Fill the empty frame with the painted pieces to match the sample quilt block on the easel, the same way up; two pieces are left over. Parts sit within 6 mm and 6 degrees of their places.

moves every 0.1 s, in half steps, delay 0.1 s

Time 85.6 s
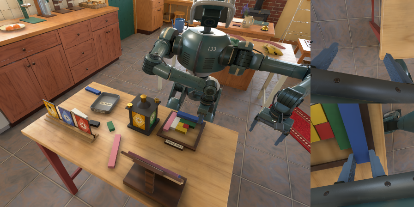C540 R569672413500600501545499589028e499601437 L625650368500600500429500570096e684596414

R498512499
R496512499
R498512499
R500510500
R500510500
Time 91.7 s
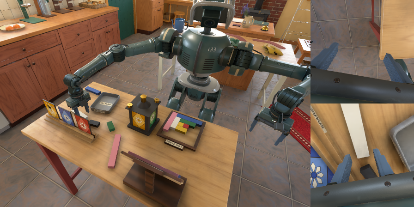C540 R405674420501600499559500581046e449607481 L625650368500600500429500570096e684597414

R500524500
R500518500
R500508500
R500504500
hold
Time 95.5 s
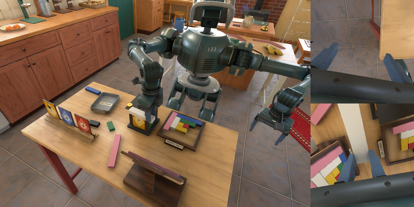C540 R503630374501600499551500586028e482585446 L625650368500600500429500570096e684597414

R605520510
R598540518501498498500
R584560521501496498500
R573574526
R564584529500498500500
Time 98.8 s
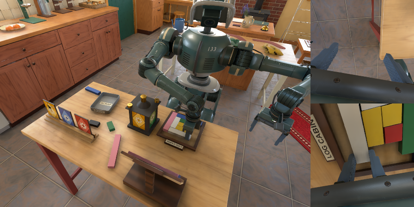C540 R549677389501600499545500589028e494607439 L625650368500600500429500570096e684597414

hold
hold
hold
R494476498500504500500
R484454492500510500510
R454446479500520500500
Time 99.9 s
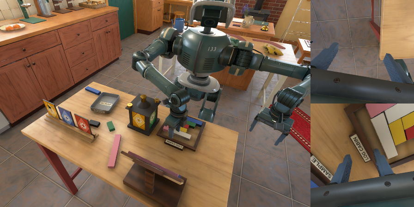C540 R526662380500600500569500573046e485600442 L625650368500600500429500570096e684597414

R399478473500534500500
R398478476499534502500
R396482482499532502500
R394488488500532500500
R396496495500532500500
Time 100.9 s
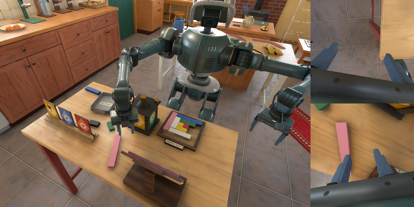C540 R470659377500600500598500517046e471599452 L625650368500600500429500570096e684597414

R442552537500528500500
R465554526500522500500
R485536514500512500500
R496512505
hold
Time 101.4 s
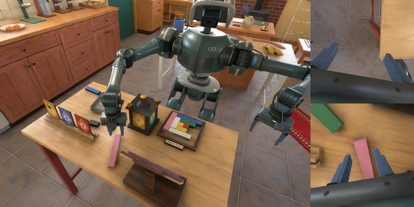C540 R458671384501600500600499498046e463605459 L625650368500600500429500570096e684597414

hold
R502500507
R502500513
R500500511499500502500
hold
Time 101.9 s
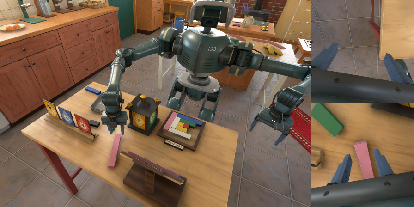C540 R459670386500600500600500498046e462605461 L625650368500600500429500570096e684597414

hold
hold
R498506499
R498514499501500498500
R500520500
R500522500
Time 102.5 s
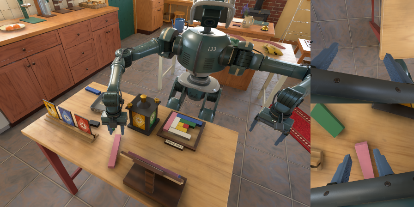C540 R458672386500600500600500498046e461605461 L625650368500600500429500570096e684597414

R498526499
R500526500
R500518500
R500508500
hold
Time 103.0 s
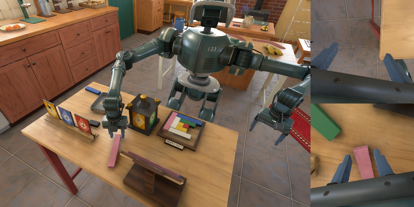C540 R458678386500600500600500498046e462608460 L625650368500600500429500570096e684597414

hold
R500500500500500500460
R500500500500500500460
R500500500500500500460
R500500500500500500464
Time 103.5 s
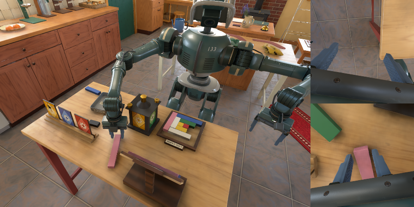C540 R458678386500600500600500498036e462609460 L625650368500600500429500570096e684597414

hold
hold
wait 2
R502478501500504500500
R507454498500510500500
R518436492500522500500
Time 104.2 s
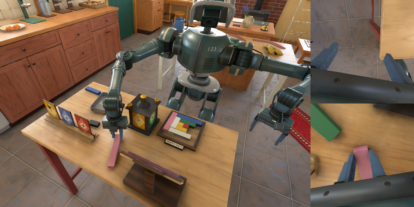C540 R459677386500600500600500497028e462608461 L625650368500600500429500570096e684597414

R533432486500534500500e508460488 Le500500500
R545436480500538500500
R552442478500538500500
R557446476501536498500
R560450475500536500500
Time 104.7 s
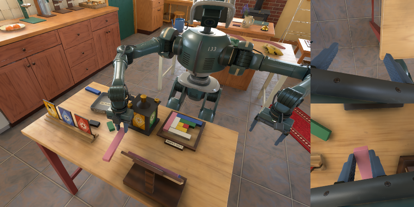C540 R468660382500600500595500468028e465599458 L625650368500600500429500570096e684597414

R562452475500538500500
R563454478500538500500
R565456479500538500500
R567460479500538500500
R569464478500538500500
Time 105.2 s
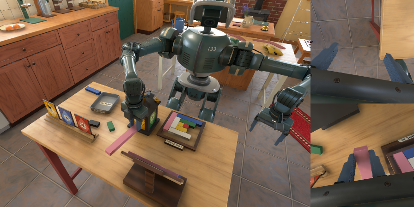C540 R485647376500600500577500437028e474592450 L625650368500600500429500570096e684597414

R573468479498538499500
R574476482498538499500
R578484483500536500500
R580492484500538500500
R581502488500538500500
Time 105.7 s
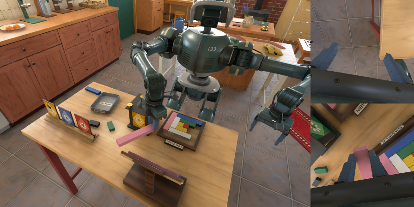C540 R505639371501600500550500414028e486588443 L625650368500600500429500570096e684597414

R577514493500538500500
R575524497500538500500
R574532501500538500500
R570540506500538500500
R566546511500538500500
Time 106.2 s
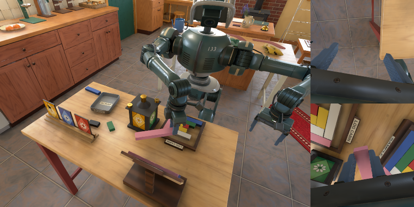C540 R527644369501600500516500401028e498590438 L625650368500600500429500570096e684597414

R563548514500538500500
R559552519500536500500
R554554521500538500500
R550558526500538500500
R543558528500536500500
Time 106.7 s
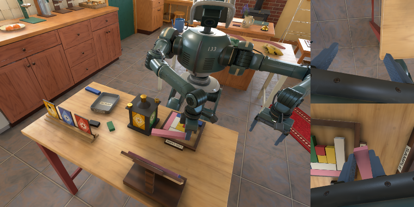C540 R544657373501600500480500402028e503596436 L625650368500600500429500570096e684597414

R532556522500532500500
R520548516500528500500
R510528508500516500500
hold
R500500500
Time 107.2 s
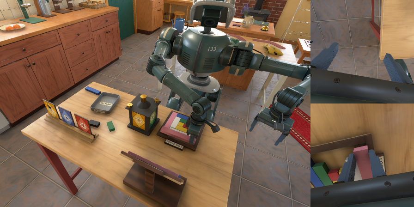C540 R552671378501600500455500411028e504601436 L625650368500600500429500570096e684597414

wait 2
R497502501499500502500
R497504501
R499508502
R501510503
R501512503
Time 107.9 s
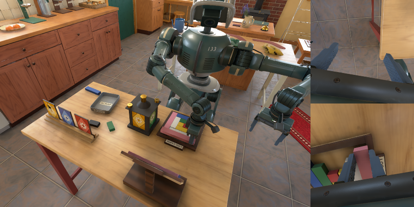C540 R551672379500600500455500411028e504602436 L625650368500600500429500570096e684597414

R501512503
R502512501
R500510500
R500510500
R498508499
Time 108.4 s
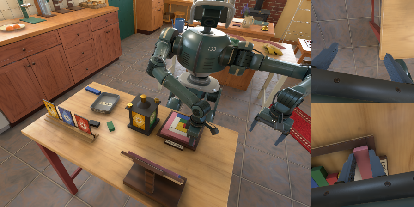C540 R552675379500600500455500411028e505604436 L625650368500600500429500570096e684597414

R498506499
R498504499
hold
hold
hold
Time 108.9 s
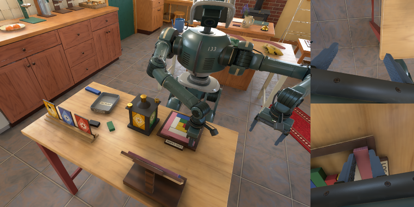C540 R552677379500600500455500411028e505604436 L625650368500600500429500570096e684597414

R500500500500500500510
R501500498500500500508
hold
hold
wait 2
R495476502
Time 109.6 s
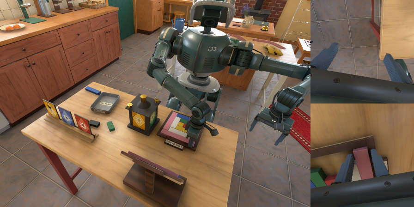C540 R552677379500600500455500411036e505604436 L625650368500600500429500570096e684597414

R488448509500500500510
R469428521
R454422533500502500500e438440520
R441422541
R437424546
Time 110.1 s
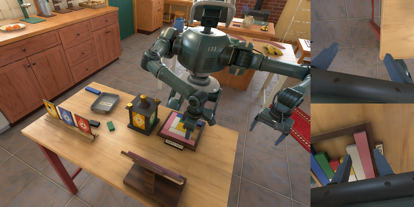C540 R546662383500600499454499411046e495595438 L625650368500600500429500570096e684596414

R433428546
R432430548
R431430550
R432432548
R429434549
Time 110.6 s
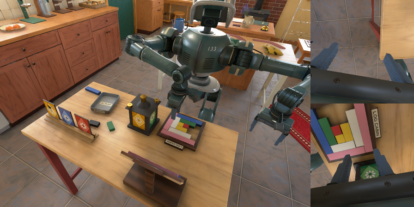C540 R527642396500600499454499411046e476582451 L625650368500600500429500570096e684596414

R427436550
R424444552
R421454555
R418466558
R413476560502502501500
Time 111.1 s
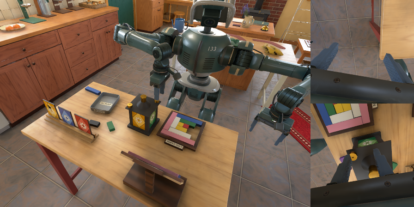C540 R507626410500600499454499411046e460576469 L625650368500600500429500570096e684596414

R413492560
R413504560
R413518560
R415528561
R417534560
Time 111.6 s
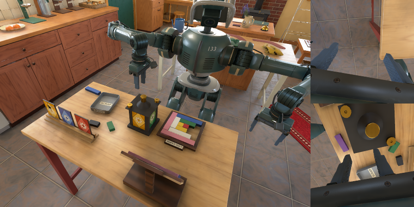C540 R483625427500600499453499412046e448581493 L625650368500600500429500570096e684596414

R418536558
R418538558500502500500e489530585
R418540558
R418538558
R418540558
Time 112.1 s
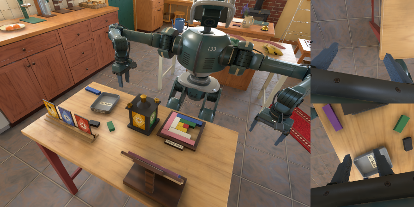C540 R461635443500600499452499412046e443590516 L625650368500600500429500570096e684596414

R418540558
R418538558
R416538557
R418538558
R418538558
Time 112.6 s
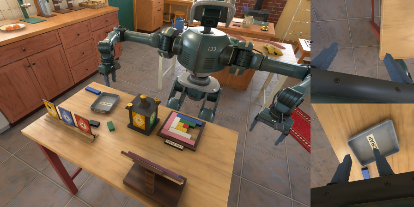C540 R438646459500600499452500412046e446598534 L625650368500600500429500570096e684596414

R418540558
R420542557
R420544557499502502500
R420548557
R426552552
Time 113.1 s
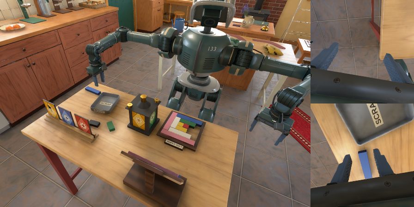C540 R416657475500600499452499412046e449602543 L625650368500600500429500570096e684596414

R441556541
R461552526
R481532512
R494510504
hold
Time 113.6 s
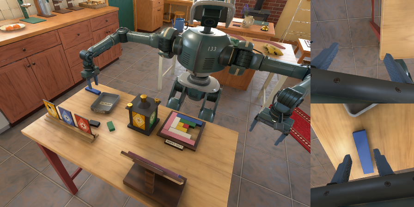C540 R402670485500600499452499412046e449602543 L625650368500600500429500570096e684596414

hold
R499506497
R499514496
R499520497503500499500
R499524497
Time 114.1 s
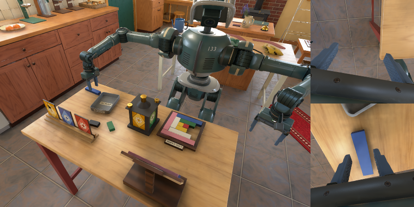C540 R402672484499600500452499412046e449602542 L625650368500600500429500570096e684596414

R501524498
R500522500
R499518502
R500510500
hold
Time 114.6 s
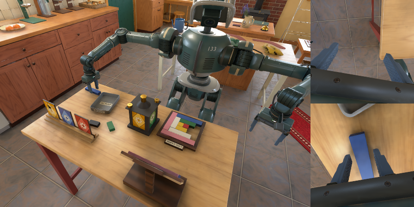C540 R402678484500600500452500413046e448603540 L625650368500600500429500570096e684596414

R500500500
R500500500500500500460
R500500500500500500460
R500500500500500500460
R500500500500500500467
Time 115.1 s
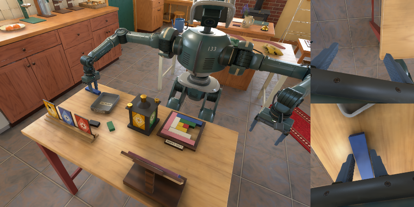C540 R402678484500600500452500412029e448603540 L625650368500600500429500570096e684596414

hold
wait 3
R504476499
R514450496
R538436488
R567434479
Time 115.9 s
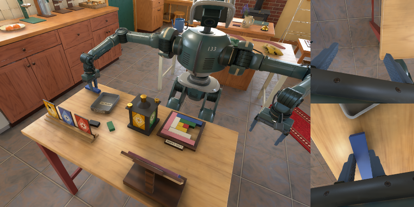C540 R403673484500600500452500412028e449602542 L625650368500600500429500570096e684596414

R583440475
R591450471
R594458468499500497500
R597462467
R597466467
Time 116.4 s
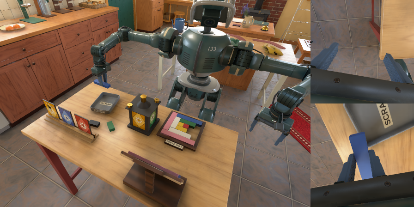C540 R425658477499600500452500412028e451602548 L625650368500600500429500570096e684596414

R599468465
R599470465
R598470463501496498500
R596468462501484498500
R596468462501472498500
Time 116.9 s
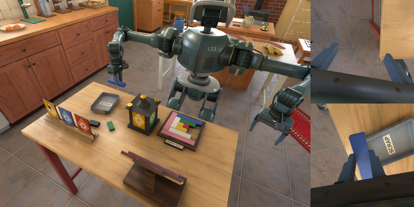C540 R452649467500600500453500412028e449601542 L625650368500600500429500570096e684596414

R596468462499468497500e480478436 Le499500502
R594468461499468497500e484470426
R595468460500466500500
R595468460500466500500
R594468457499468497500
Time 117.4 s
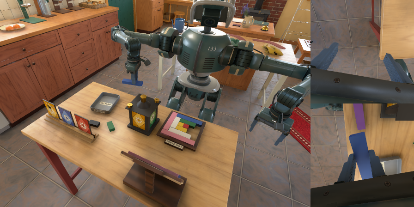C540 R478640456500600500480500402028e443595523 L625650368500600500429500570096e684597414

R592468456499468497500e509458397
R593468454500468500500e517456392
R593468453500468500500
R591472452498466499500
R590476449498466499500
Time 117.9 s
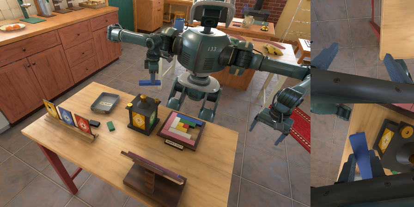C540 R504631444500600500511500401028e447584493 L625650368500600500429500570096e684597414

R591486447498468499500
R592498444500468500500
R588516444498468499500
R584532443498466499500
R577546445498466499500e565518425
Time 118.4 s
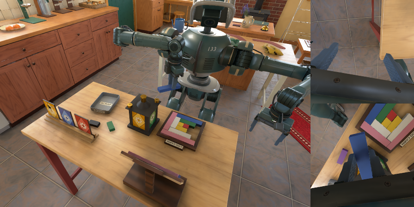C540 R529629430500600500541499409028e462580465 L625650368500600500429500570096e684597414

R573556443498468499500e564522434
R567564443498468499500
R563570444500468500500
R556572444500468500500
R552574442498466499500
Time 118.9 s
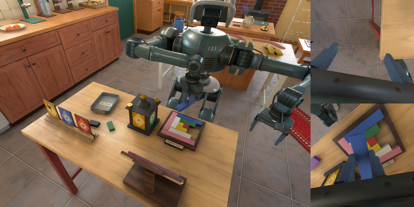C540 R549644414501600500567500426028e480587447 L625650368500600500429500570096e684597414

R548578443498466499500
R540582446498468499500
R528578457498472499500
R517568470498478499500
R505542485498486499500
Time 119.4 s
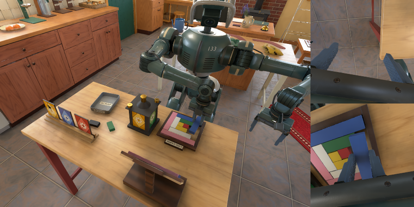C540 R561665400501600500586499449028e496600438 L625650368500600500429500570096e684597414

hold
hold
hold
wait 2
R501500503
R503502503
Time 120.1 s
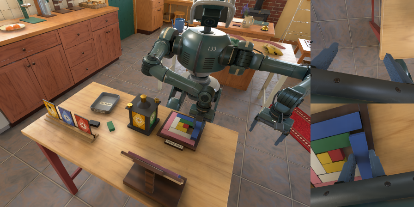C540 R562670398501600499589498455028e498603438 L625650368500600500429500570096e684597414

R503504503
R501506503
R500508500
R498512499
R497512501
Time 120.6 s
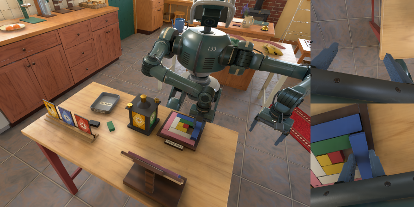C540 R562672399501600499589498455028e498603437 L625650368500600500429500570096e684597414

R497512501
R497510501
R500510500
R501510498
R503510499
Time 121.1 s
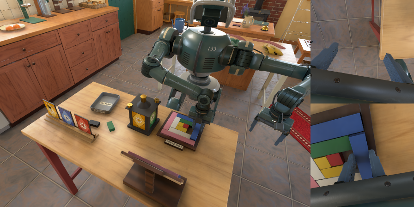C540 R562675399501600499589498455028e498605438 L625650368500600500429500570096e684597414

R500506500
R500504500
hold
hold
hold
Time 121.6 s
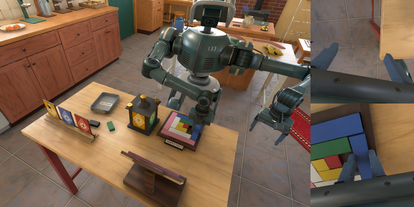C540 R562677399501600499589498455028e498606438 L625650368500600500429500570096e684597414

R500500500502500501510
R500500500502500501508
hold
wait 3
R495476496500498500500
R484452490500494500510
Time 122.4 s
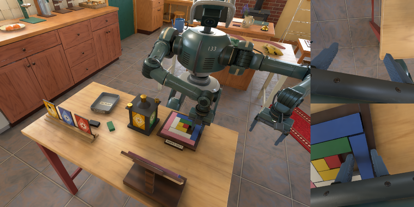C540 R562677399501600500589499455036e498606437 L625650368500600500429500570096e684597414

R455444478499488502500
R427448466500482500500
R412456460500480500500
R406462460500480500500
R405466462500480500500
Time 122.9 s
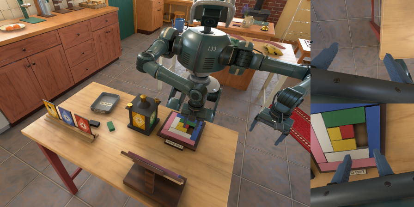C540 R548663392501600499594499466046e490599440 L625650368500600500429500570096e684597414

R403470463500480500500
R400474464499478502500
R399478466499478502500
R397480472499480502500
R394484477500480500500
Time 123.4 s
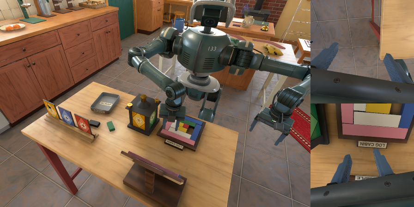C540 R521656382501600499599499485046e479596446 L625650368500600500429500570096e684597414

R394488481500478500500
R395492486499478502500
R394496494499478502500
R390498503500480500500
R392502512500480500500
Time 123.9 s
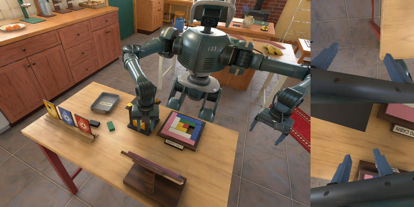C540 R492653378500600499600500505046e472596451 L625650368500600500429500570096e684597414

R396506523499478502500
R400510537499478502500
R405512547500480500500
R411516560500480500500
R421522567500478500500
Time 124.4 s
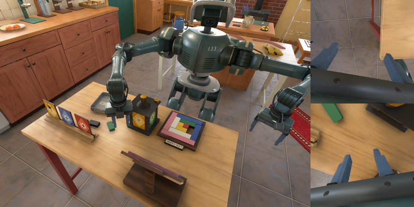C540 R463654386500600499597500524046e461598462 L625650368500600500429500570096e684597414

R433534574500478500500
R447546572500480500500
R464558553502484501500
R480560531501486503500
R493540513
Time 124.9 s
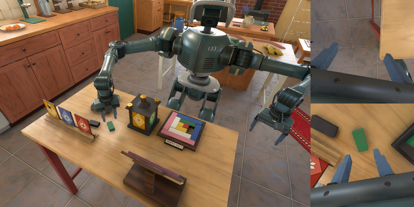C540 R447665404500600499591500542046e450602479 L625650368500600500429500570096e684597414

R499514504500498500500
hold
hold
R501506498
R501512498
